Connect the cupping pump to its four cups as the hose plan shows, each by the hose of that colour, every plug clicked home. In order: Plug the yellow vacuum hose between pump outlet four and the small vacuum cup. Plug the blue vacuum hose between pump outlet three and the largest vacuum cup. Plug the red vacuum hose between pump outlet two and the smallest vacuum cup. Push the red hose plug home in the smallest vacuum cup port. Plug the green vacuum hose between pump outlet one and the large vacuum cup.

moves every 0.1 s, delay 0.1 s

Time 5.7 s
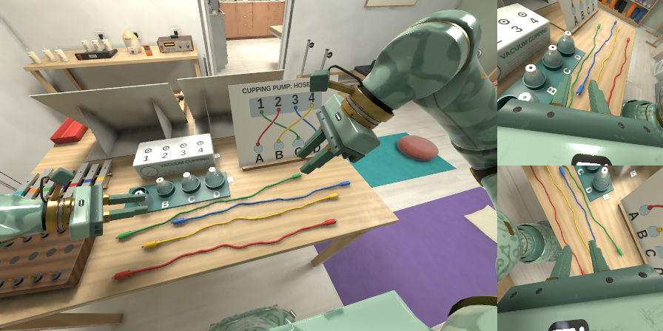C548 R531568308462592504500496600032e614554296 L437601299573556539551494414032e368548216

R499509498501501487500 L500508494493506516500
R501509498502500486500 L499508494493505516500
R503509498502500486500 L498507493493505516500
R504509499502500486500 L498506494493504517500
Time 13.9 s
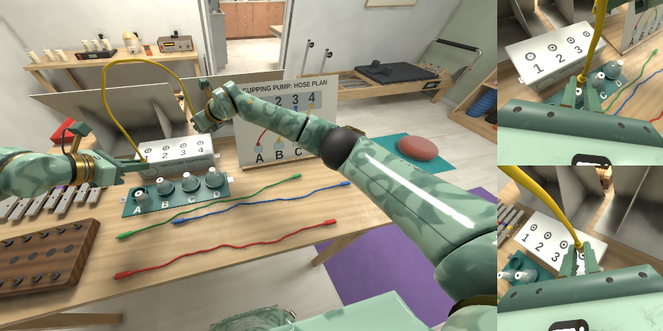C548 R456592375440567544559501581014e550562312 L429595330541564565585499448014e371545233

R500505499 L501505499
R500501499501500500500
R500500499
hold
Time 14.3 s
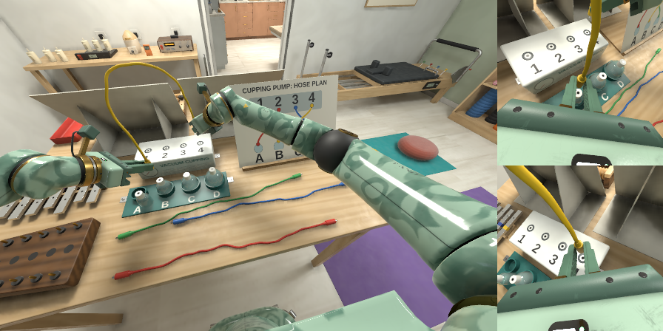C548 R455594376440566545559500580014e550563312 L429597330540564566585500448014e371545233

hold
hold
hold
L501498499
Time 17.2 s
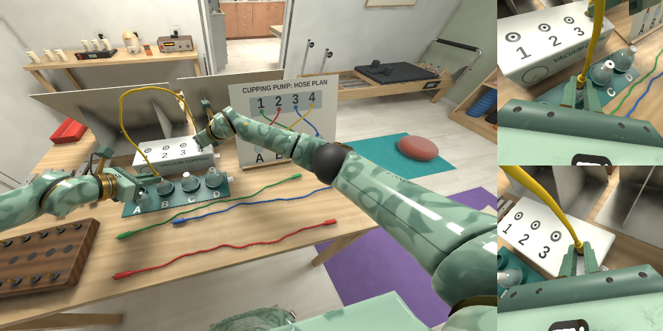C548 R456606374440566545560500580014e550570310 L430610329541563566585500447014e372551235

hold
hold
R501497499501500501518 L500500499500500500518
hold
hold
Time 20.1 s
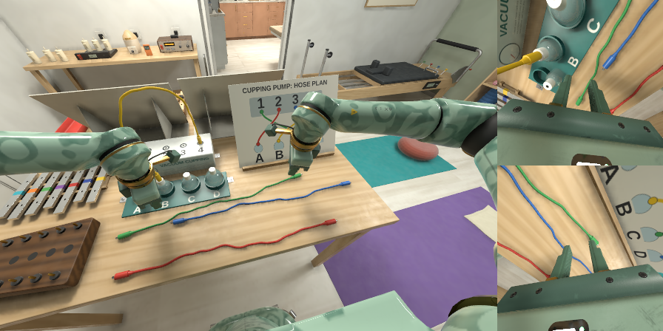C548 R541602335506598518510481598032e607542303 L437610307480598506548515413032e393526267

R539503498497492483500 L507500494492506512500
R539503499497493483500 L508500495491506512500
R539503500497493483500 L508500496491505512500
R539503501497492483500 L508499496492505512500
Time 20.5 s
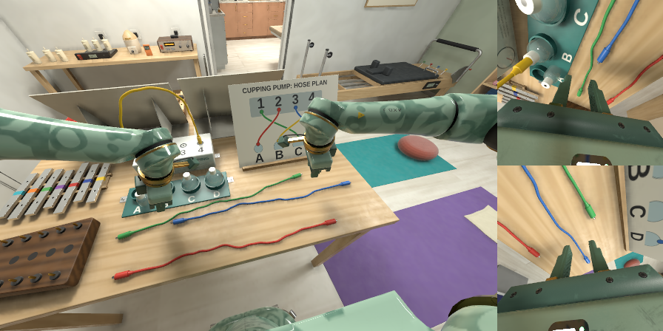C548 R558604335528595516494485599032e610538301 L440610305463593496537511408032e406523276

R539504502497492483500 L507499495492505512500
R539505502497493483500 L507500495491505512500
R538506503497493483500 L508500495491506512500
R539508504497493483500 L510503494492505511500
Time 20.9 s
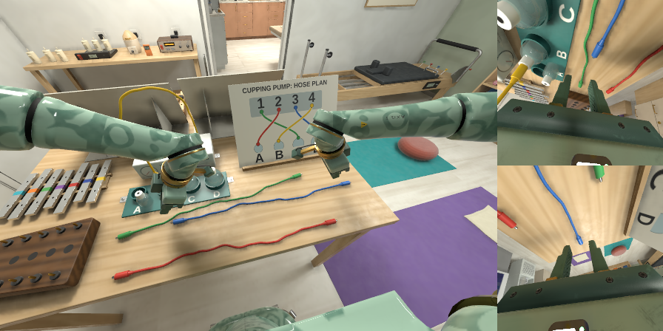C548 R575606336548586516480493598032e611535300 L444610303445583488528504404032e421521283

R539512505497493485500 L514508492494504509500
R535518505498495488500 L514514492496503506500
R526522504499497493500 L509519495
R515519501 L504518498
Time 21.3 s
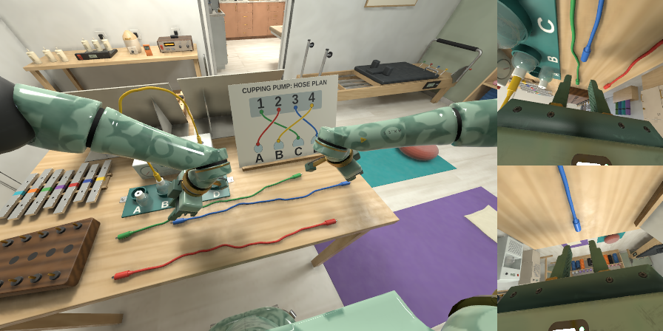C548 R589614338561577518472500596032e612537299 L449615300437576485524501403032e432527287

R506509500 L501509499
hold
hold
hold
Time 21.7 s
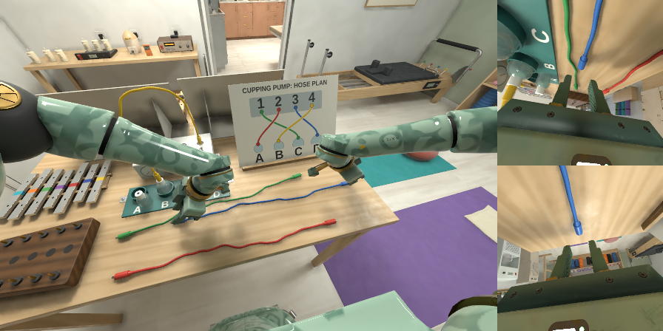C548 R591616339561577518472500596032e613538299 L449618300437577485524501403032e432529287

R501508501500501499492 L498508500500500500492
R503515502500503499500 L496515499499499500500
R503517502500503500500 L496517499
R502515501500502500500 L498516500
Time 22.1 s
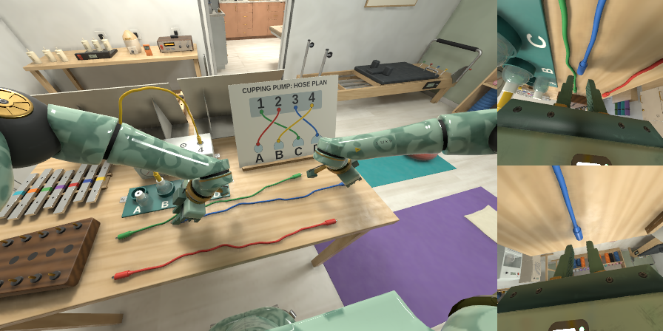C548 R592622339563576516475500597024e611541300 L448623300438576484524500403024e432532287

R501513500 L499513499
R500510499500501500500 L499510499
R500506499 L500507500
R500503500 L500503500
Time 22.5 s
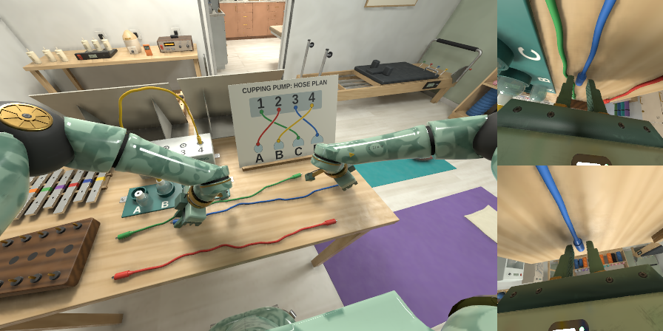C548 R592626339563576515477500597024e610544301 L448628300438576484525500403024e433536288

R500501500
L500500499
R500500499500500500476 L500500499500500500476
hold
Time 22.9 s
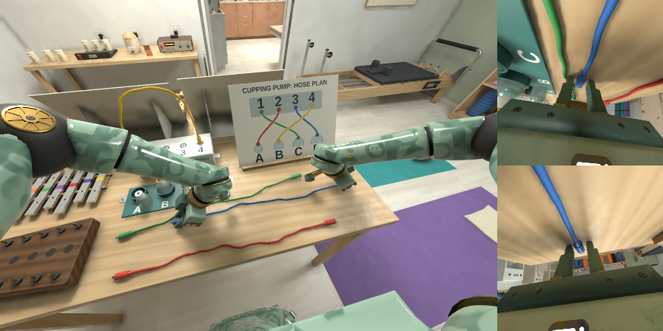C548 R592627340563576515476500597014e610544301 L448628300438576484524500403024e433537288

hold
hold
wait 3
R499489500500500502500 L499487500501499498500
R497478500500501505500 L498474501503499495500
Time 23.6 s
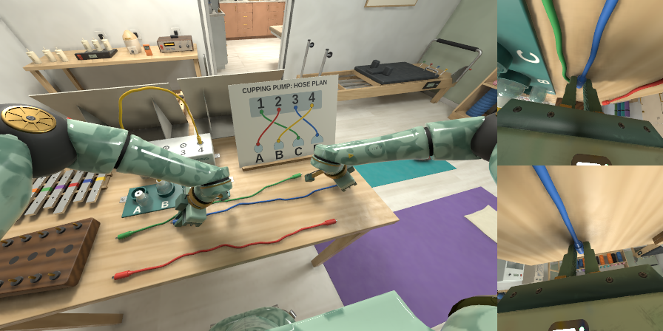C548 R592625339562577515476500597014e610543300 L447626300439577484525500403013e432535287

R493472500500502509500 L495466503504498492500
R489470501500503513500 L491462504505497489500
R484471502500504515500 L487462507506497486500
R480473502500504515500 L484464509507497486500
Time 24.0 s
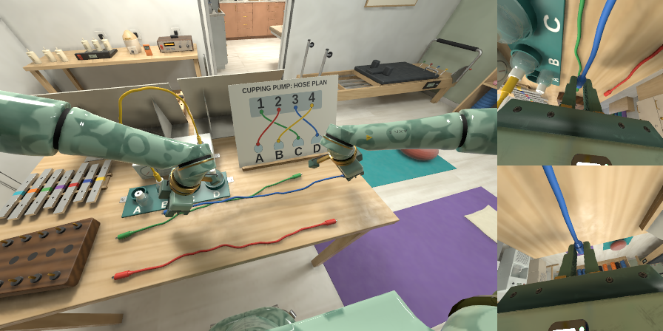C548 R587613340547587513481496598014e617538295 L444611303453588489528503404013e416522281

R476475503500504515500 L481466510507496486500
R472477503499504516500 L478468512507496486500
R469480503499503516500 L475471513507497486500
R467482503500503516500 L474474513507497485500
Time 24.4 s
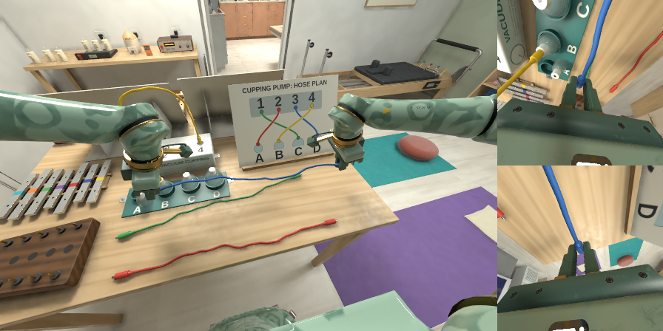C548 R575603341526596510487493599014e618536294 L434597308473596497535507406013e397515267

R465484502500504517500 L472476514507496485500
R464486502500504517500 L471479515507496486500
R463488502500504517500 L472481515507497486500
R462489501500504517500 L471484514508497485500
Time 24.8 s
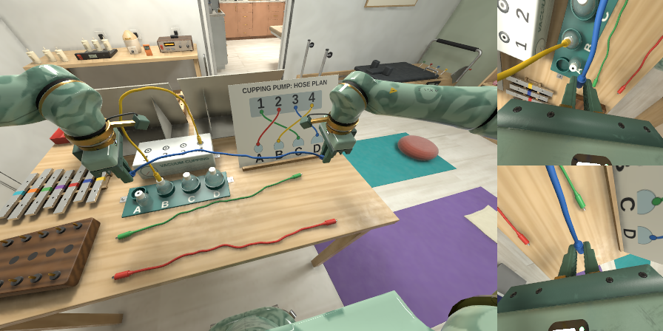C548 R559596342502600509495491599014e617536295 L422587314496600507542508409013e383517253

R461491500500503517500 L471486514508497485500
R460492500500503517500 L472488514508496485500
R461493500500504518500 L474490515507496485500
R462494499499504518500 L475492515507497485500
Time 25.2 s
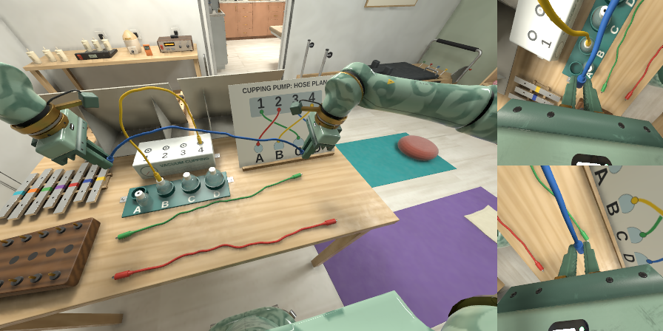C548 R542592343477597509503491600014e615540297 L410582321518596519549508413013e376524242

R462495498499504518500 L478494514508497485500
R463496498500504518500 L481496513508496484500
R464497497500504518500 L484498513508496484500
R464497497500504518500 L487499514508496484500
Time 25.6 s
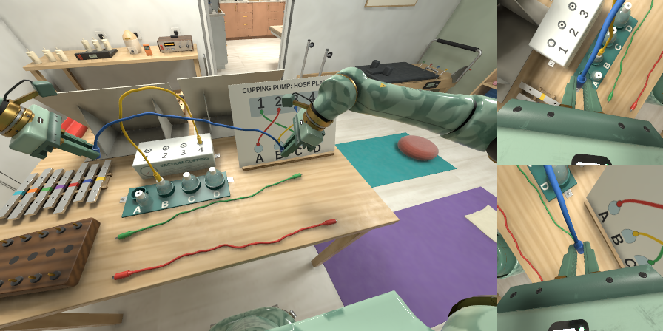C548 R526590342453588510511494599014e613545298 L401580327539587531555505416013e373531238

R466498497500504518500 L491501514508496485500
R466499496500504518500e497514500 L495503515508496485500
R463499495500503517500 L502505518508497485500
R460499495500503516500 L509507522507497487500
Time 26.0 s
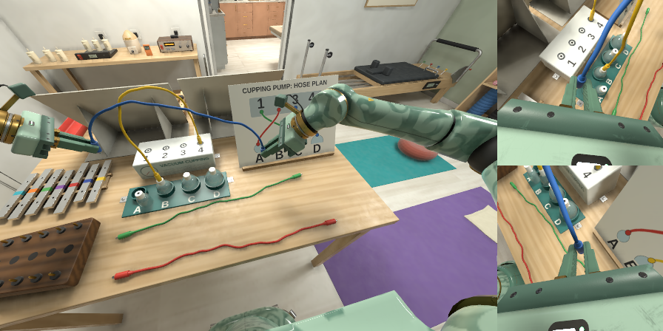C548 R510590341433573513517498598014e611552300 L399582335556571543560502420013e372538239

R457501496500503512500 L520510527505497491500
R456502497501501507500 L531512531503498495500
R460502498501500503500 L538512532
R465503500 L540510531
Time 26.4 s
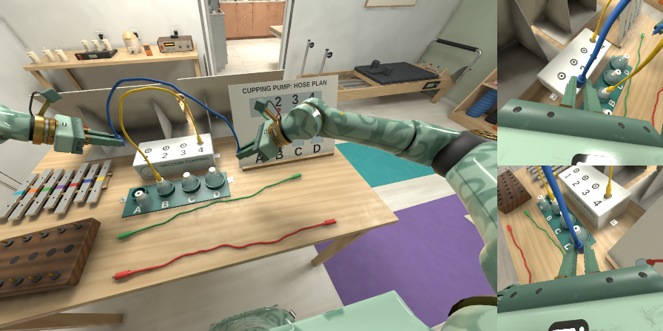C548 R491590340425564515520500598014e600558305 L411587348561564548562500422013e378543250

R470503501 L541508531500500500500
R472503502 L541509530
R473504503 L541508529
R475503503 L539507528e528501530
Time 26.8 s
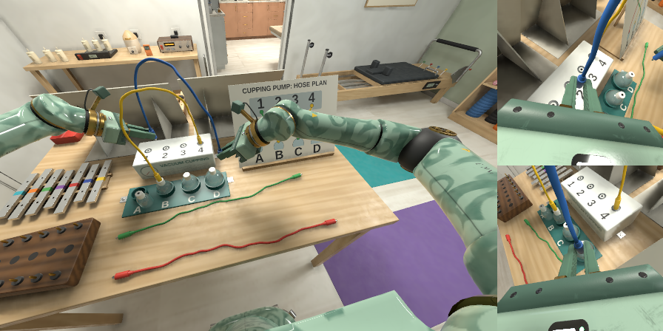C548 R478592341425564515520500598014e588560310 L428591361561563547562499422013e388546264

R479502502e481500507 L534505524
R484502502e485499505 L527504519
R491505501 L516505511
R498507500 L506507503
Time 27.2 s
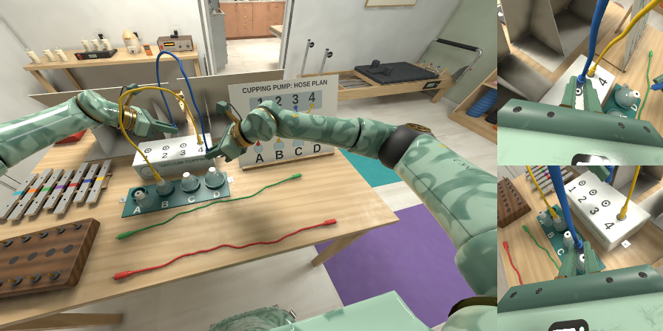C548 R471593342425564515520500598014e582560312 L439594370561564548562499422014e398547273

R500505499 L501505499
hold
hold
hold
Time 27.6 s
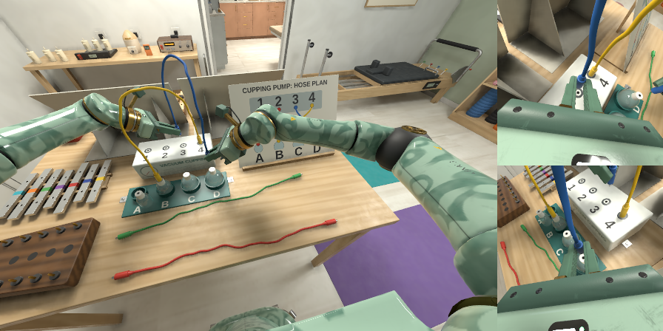C548 R471595342425564515520500598014e582561312 L439596370561564548562500422014e398547273

hold
hold
R501499499
hold
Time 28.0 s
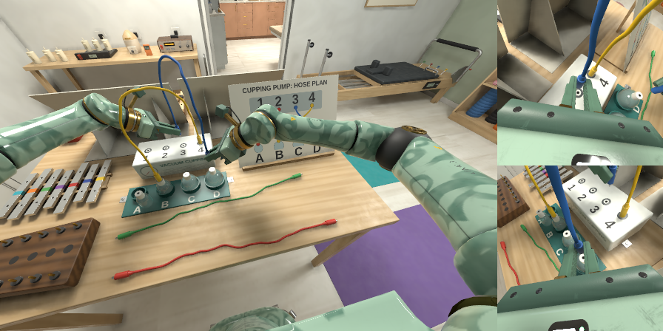C548 R471595342425564515520500598014e582561312 L439595370561564548562500422014e398547273

R500499499
hold
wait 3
R501506498500500501500 L501507498501500499500
R501513497 L501514496502500499500
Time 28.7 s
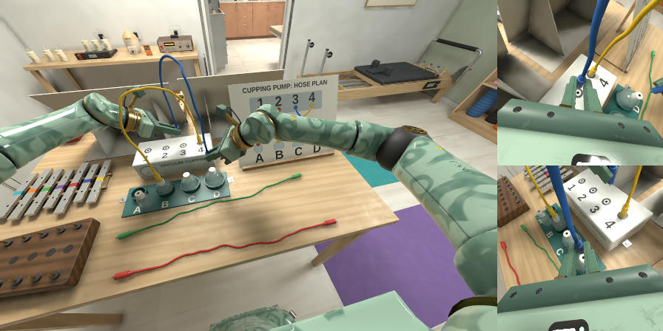C548 R471596342425564515520500598014e582562312 L440597370561563548562500422014e398548273

R501515498500500501500 L501516495502500499500
R501514498 L500514496501500499500
R501512498500500501500 L500512498
R501509499 L500509499
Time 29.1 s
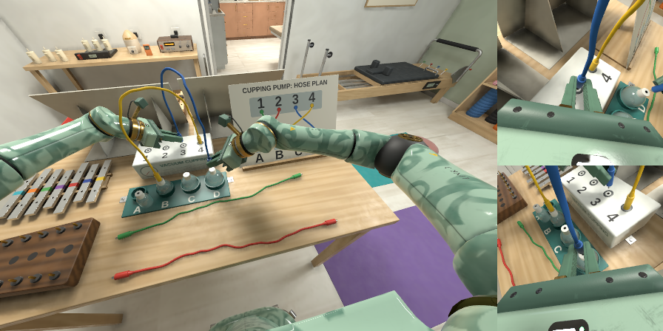C548 R471602341424563515520500598014e583566310 L440603368562561549562500422014e397553271

R501507500 L500508499
R500506499 L500507499
R500508499500500499500 L500507500
R500511499500500498500 L500510500499500501500
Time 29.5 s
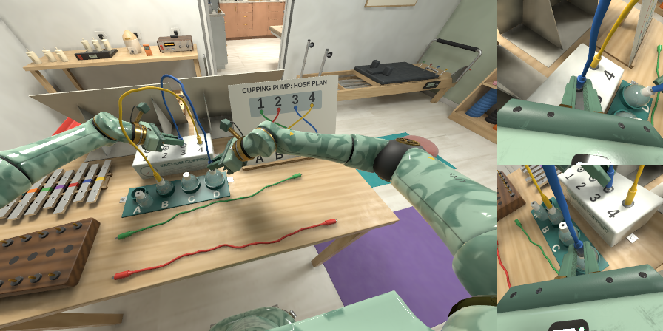C548 R471605341423562516520500598014e582567310 L440606369562561549562500422014e398555272

R500514499 L500513500
R500516499498500497500 L500516500498500502500
R499516499 L500516500
hold
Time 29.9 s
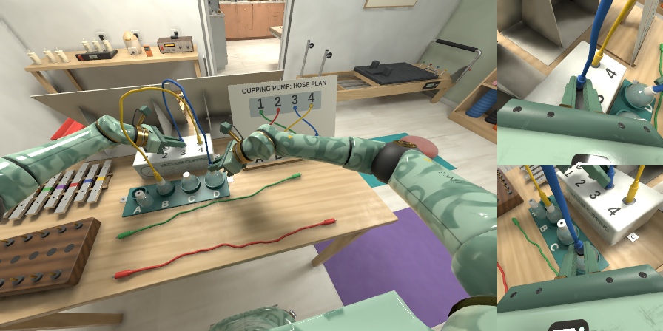C548 R471607342424562516520499598014e581568310 L440608369562561550562501422014e399557273

hold
R500506499499500498500 L500504500499500501500
R500500500499500499500 L500498500499500500500
R500499500 L500497500
R500499499500500500500 L500496500500500500500
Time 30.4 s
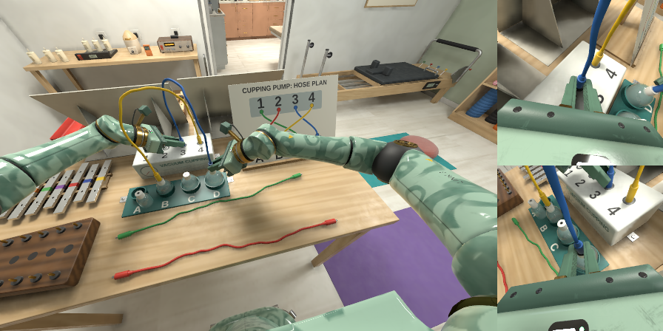C548 R472606341424563516520500598014e582568309 L440608368562561549562500422014e398555272

hold
hold
hold
hold
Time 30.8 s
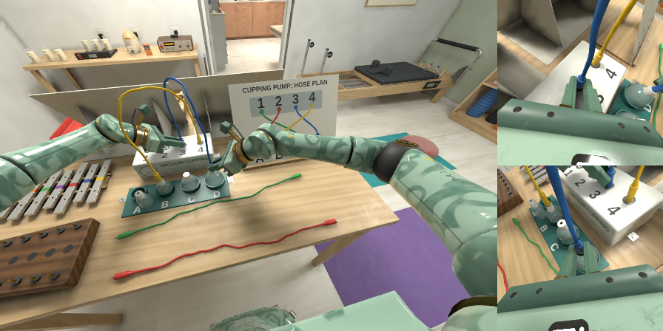C548 R472606341424563516520500598014e582568309 L440608368562562549562500422014e399555272

hold
R500499499500500500518 L500496500501500500518
hold
hold
L500502498
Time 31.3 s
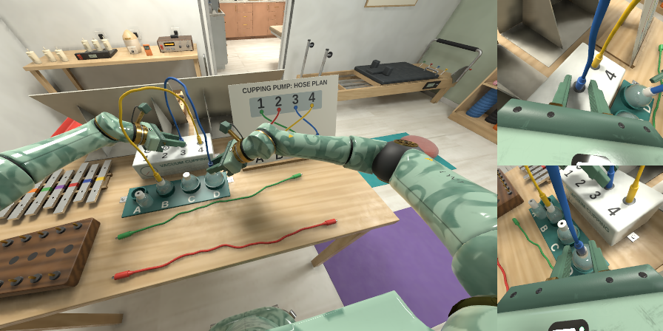C548 R471606341424563516520500598032e582568309 L440607369562562549562500422032e399555272

R506501501 L495500495
R518500502 L486496488
R530503505 L475491480
R538510511500499498500 L467487474
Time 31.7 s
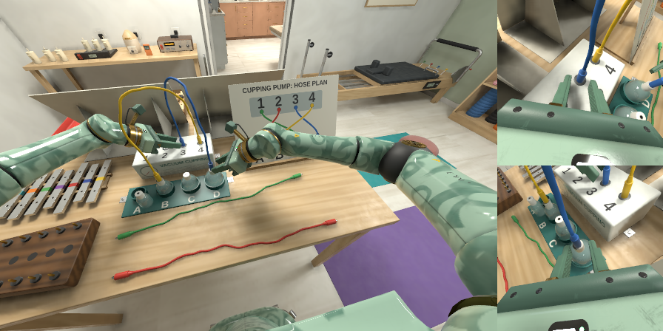C548 R479607343424563516520500598032e588567307 L434605364562562549562501422032e392554267

R537513511500498493500 L462484471
R529509504500497487500 L459482471
R522505497500497483500 L458481471499501501500
R520503495501496481500 L458480471498502504500
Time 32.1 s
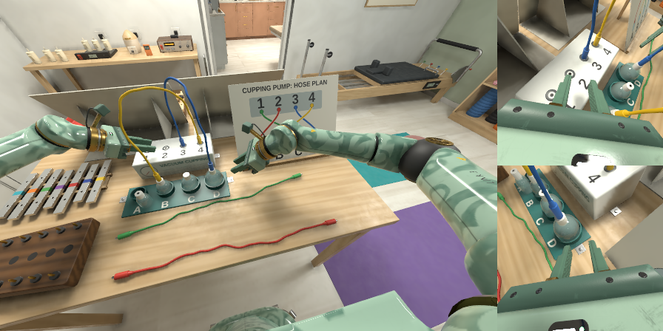C548 R492611345435575513516497599032e594562307 L416598351561562549562501422032e380549253

R519502494501496481500 L460480473496502508500
R518501493500496481500 L463480476493503512500
R518500493500496481500 L465481478492504515500e496471493
R518500493500496481500 L466482479492504516500
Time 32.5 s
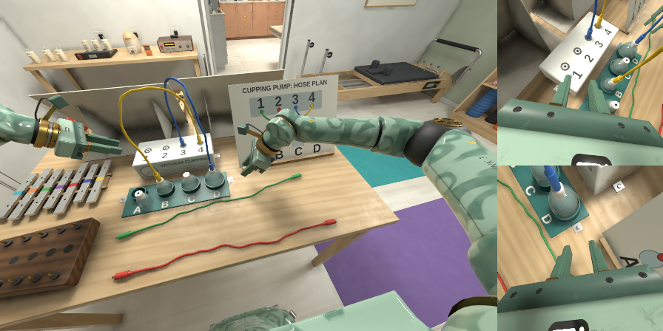C548 R501612342457590511508492599032e591553310 L400589341552575541559505419032e376539246

R517500491500496481500 L467481479491504517500
R517500491501496480500 L468482477491504517500
R517500491501495480500 L472483474491504517500
R517499491500496481500 L477487468491503517500
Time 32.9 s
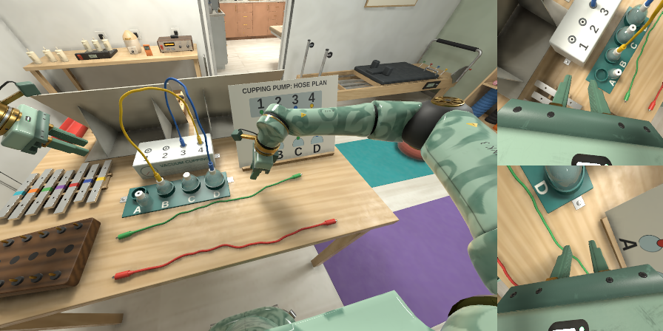C548 R508613338484598509499491600032e586545313 L386582331533590529552508415032e375530243

R517499491501496481500 L486492463492503517500
R517499490501496481500 L498500460492504516500
R517499490501496481500 L508507460491504516500
R518499491501496481500 L515512463491503517500
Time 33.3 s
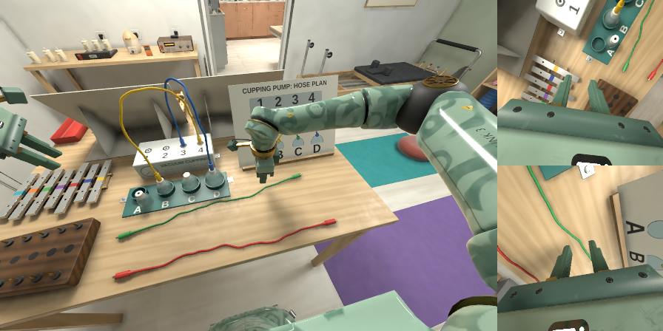C548 R516613334511599510490491599032e578537315 L384581314511598517545510411032e372525233

R517499491500496481500 L519515465491503516500
R517499490500496481500 L521516466491504516500
R517498490501496481500 L522517467491504516500e503491503
R517498490501496481500 L524518469492503516500
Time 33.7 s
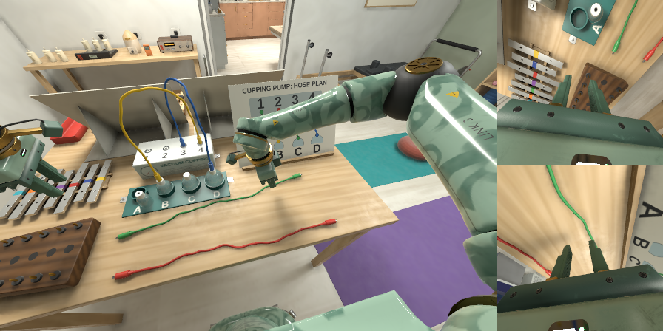C548 R523612330537592512482495598032e568531316 L393588299487599505537509408032e372523231

R517499490501496481500 L524518470492503516500
R519499489501495481500 L524519471492503516500
R525499483500496484500 L524520471492503516500
R535498476500498491500 L524520472491503515500
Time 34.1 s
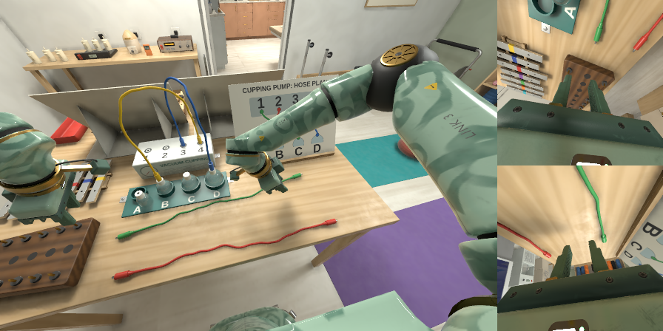C548 R533612324560579516475499597032e560528316 L403597286463593495531507405032e376519241

R543499471 L525520472491504515500
R546500469 L526521472492504515500
R545500469 L526523472493503514500
R542502470 L526526472495502510500
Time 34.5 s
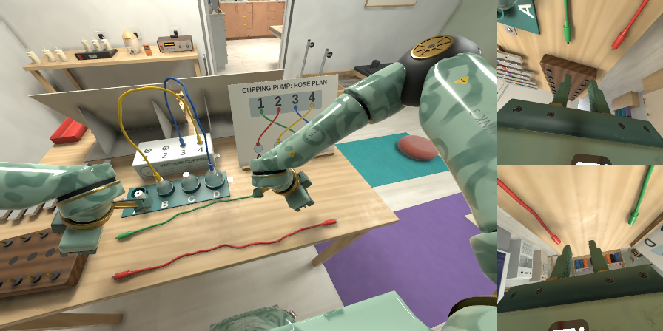C548 R552612312562577517474499597032e574525315 L414606274442581487525502403032e389521262

R537506473 L525528474497501506500
R529511478 L520527480498501503500
R519511485499501500500 L512521487
R508505493 L505510494
